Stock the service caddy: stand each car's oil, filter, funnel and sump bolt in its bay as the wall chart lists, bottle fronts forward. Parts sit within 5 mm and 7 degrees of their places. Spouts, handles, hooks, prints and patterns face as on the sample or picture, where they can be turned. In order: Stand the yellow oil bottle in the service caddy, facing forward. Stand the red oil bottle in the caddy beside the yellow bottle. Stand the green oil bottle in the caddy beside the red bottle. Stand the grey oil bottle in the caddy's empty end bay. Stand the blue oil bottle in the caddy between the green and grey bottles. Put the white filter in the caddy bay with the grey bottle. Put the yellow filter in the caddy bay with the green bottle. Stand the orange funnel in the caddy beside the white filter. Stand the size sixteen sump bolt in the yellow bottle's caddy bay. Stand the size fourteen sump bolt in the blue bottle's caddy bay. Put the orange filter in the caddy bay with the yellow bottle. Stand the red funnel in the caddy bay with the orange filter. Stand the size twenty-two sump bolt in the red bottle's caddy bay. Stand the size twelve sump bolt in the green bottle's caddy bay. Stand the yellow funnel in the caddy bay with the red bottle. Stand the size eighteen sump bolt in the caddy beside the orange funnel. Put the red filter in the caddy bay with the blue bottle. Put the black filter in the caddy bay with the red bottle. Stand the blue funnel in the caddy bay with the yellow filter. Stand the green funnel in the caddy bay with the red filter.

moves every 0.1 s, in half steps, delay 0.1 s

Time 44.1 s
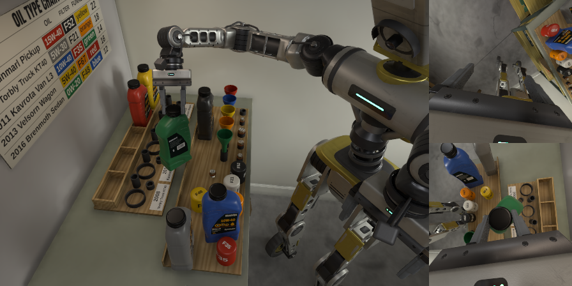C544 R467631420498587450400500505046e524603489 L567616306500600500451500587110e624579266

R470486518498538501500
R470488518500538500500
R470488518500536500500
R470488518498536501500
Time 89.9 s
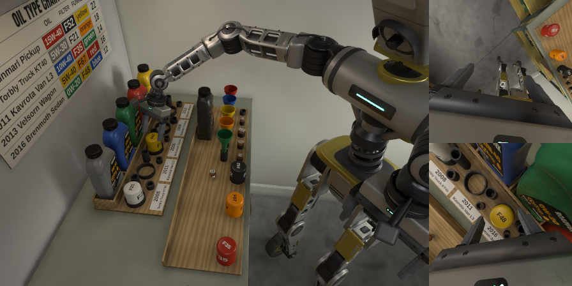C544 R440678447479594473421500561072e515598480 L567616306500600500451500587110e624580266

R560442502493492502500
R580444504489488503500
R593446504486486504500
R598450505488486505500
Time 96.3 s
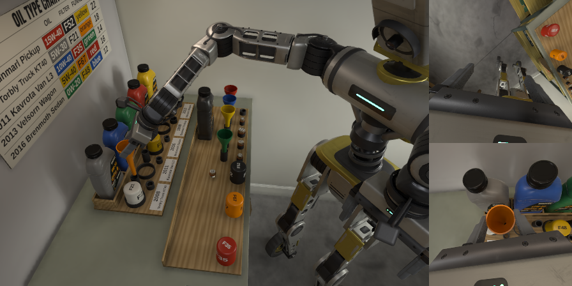C544 R429653403435576497496500600056e505592461 L567616306500600500451500587110e624580266

hold
R499500502
R499504502
R499512502
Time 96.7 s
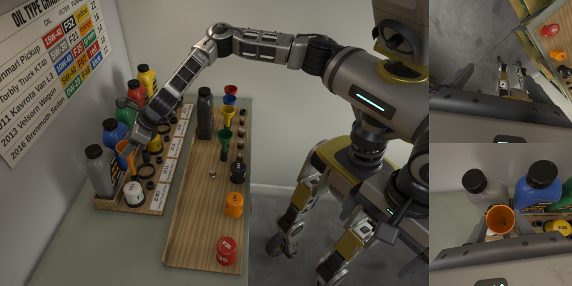C544 R429653403436576497496500600056e505592461 L567616306500600500451500587110e624580266

R500524500
R500532500
R500538500
R500538500
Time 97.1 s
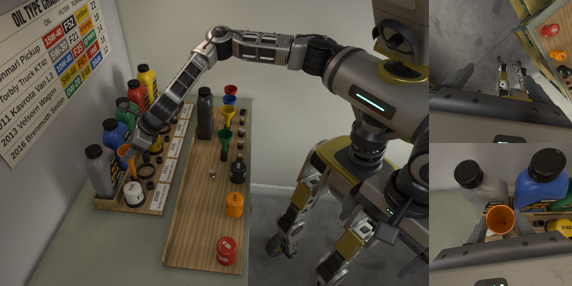C544 R428658403436576497496500600056e504594461 L567616306500600500451500587110e624580266

R500538500
R500536500
R500530500
R500522500e495502488
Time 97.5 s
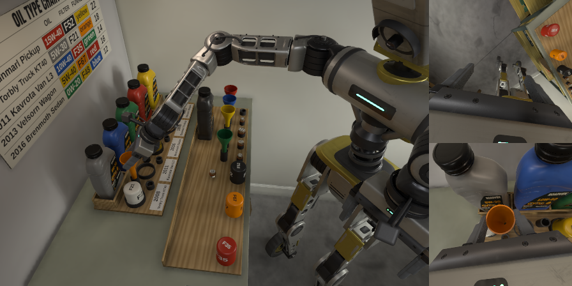C544 R428667403436576497496500600056e504598459 L567616306500600500451500587110e624580266

R500512500e498496493
Re499502498
hold
hold
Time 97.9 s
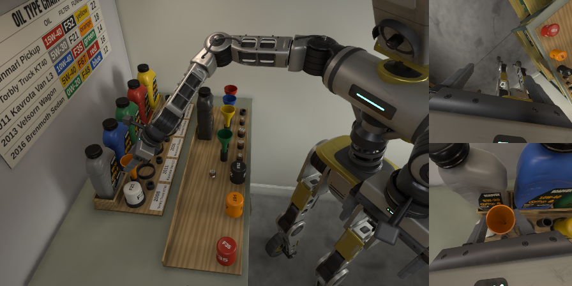C544 R428669403435576498496500600056e504598458 L567616306500600500451500587110e624580266

hold
R502502501501500498514
hold
hold
hold
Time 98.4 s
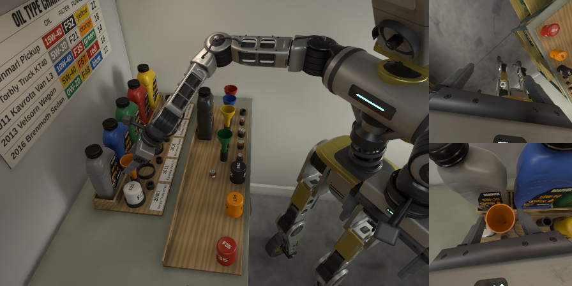C544 R429669403436577498496500600069e504598458 L567616306500600500451500587110e624580266

R498494499
R498484499
R500470500
R502456501
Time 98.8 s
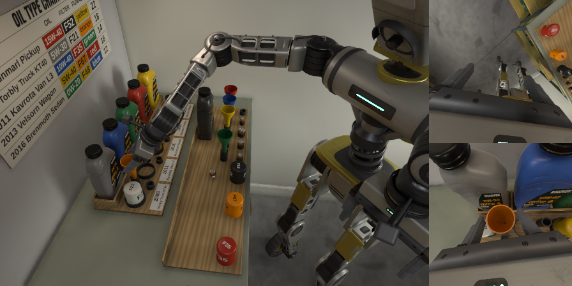C544 R428667403436577498496500600069e504598458 L567616306500600500451500587110e624580266

R514454502502500494500
R536466504504498487500
R564486510507494475500
R592510514510492463500
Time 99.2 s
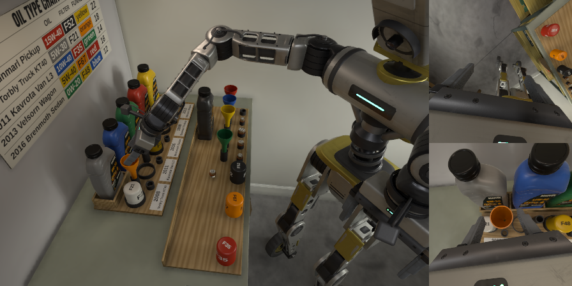C544 R432659404440580498496499600069e505594462 L567616306500600500451500587110e624580266

R610528517512490458500e510490522
R613536518511490455500e509494519
R615540518511490453500e507500512
R616544516509490453500
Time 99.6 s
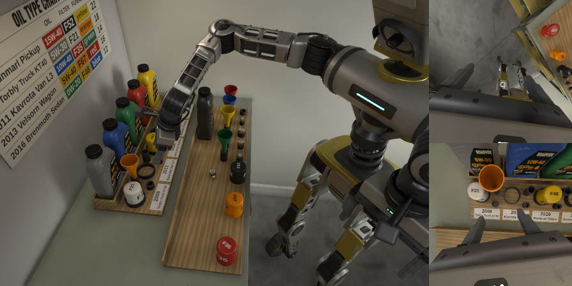C544 R455663407466594502487493599069e507591467 L567616306500600500451500587110e624579266

R614544516507490452500
R613546518507490452500
R610548517507488452500
R602554515505488454500
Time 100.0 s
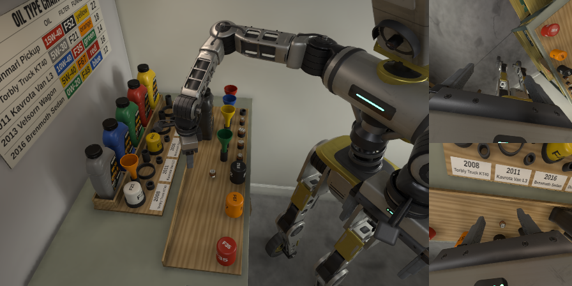C544 R480672411500600507477494597069e508594469 L567616306500600500451500587110e624580266

R580552512503490459500
R552544509502494470500
R528530504501496482500
R512512501
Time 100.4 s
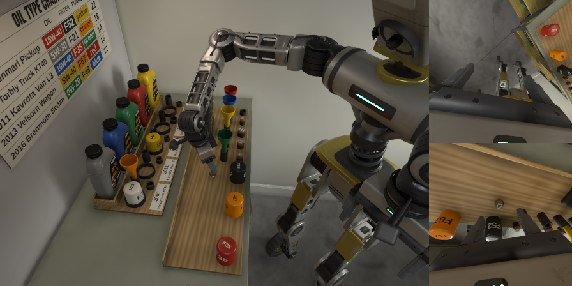C544 R498684414531594511468500595069e507601467 L567616306500600500451500587110e624580266

R502502501501500498500
hold
hold
R500508500
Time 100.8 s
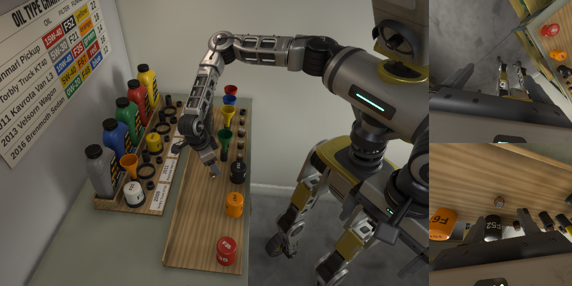C544 R499685414533594511467500595069e507601466 L567616306500600500451500587110e624580266

R498518501
R498530501e496504491
R498536501
R500532500
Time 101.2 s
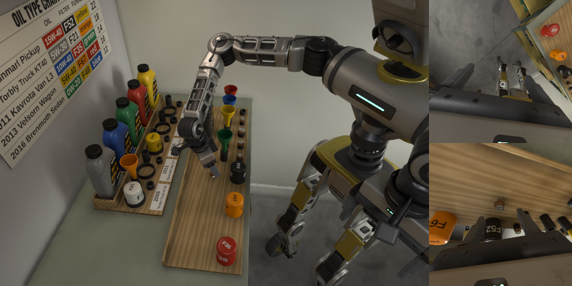C544 R499690414533594511467500595069e506603464 L567616306500600500451500587110e624580266

R500524500
R500512500
hold
hold
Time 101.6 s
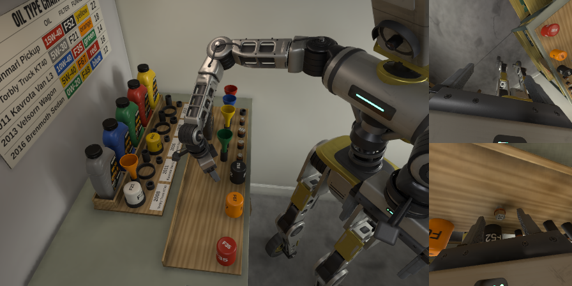C544 R499694414533594511467500595069e506604463 L567616306500600500451500587110e624580266

R500500500500500500460
R500500500500500500460
R500500500500500500460
R500500500500500500470
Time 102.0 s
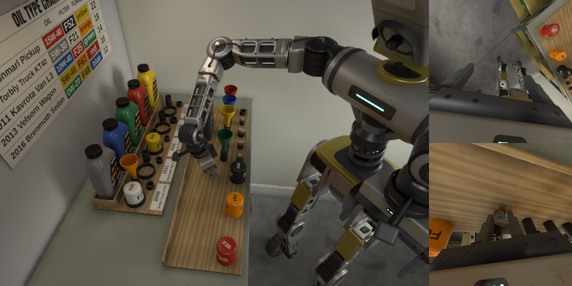C544 R499694414533594511467500595020e506604463 L567616306500600500451500587110e624580266

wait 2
R500500500
R500492500
R500482500
R500464500
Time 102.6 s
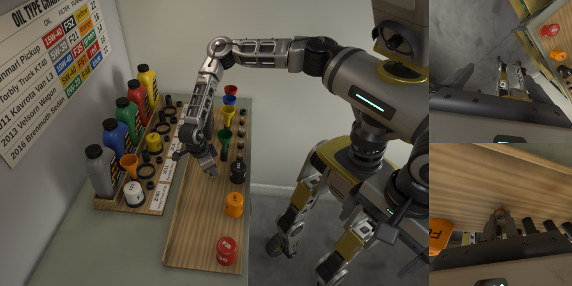C544 R499693414533594511467500595019e506603464 L567616306500600500451500587110e624580266

R497450503
R484450518
R471458535
R454470558
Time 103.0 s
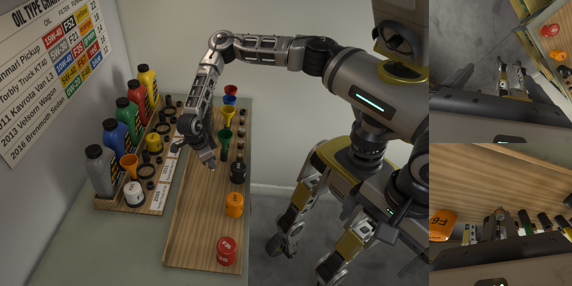C544 R497684415533594511467500595019e508600468 L567616306500600500451500587110e624580266

R443480575500496500500
R440488587500486500500
R442492594502474501500
R445494597502462501500e512490518
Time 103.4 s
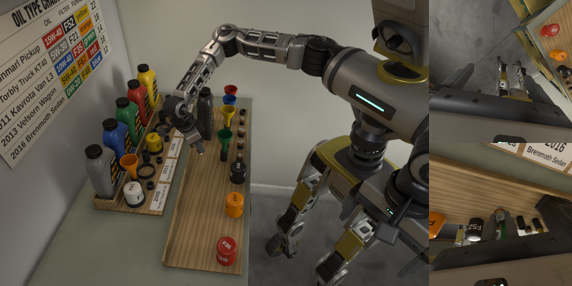C544 R486679431532594512463501593019e511598474 L567616306500600500451500587110e624580266

R447496599499452502500e510490517
R450498602499446502500
R456500604502444501500
R460498605502446501500
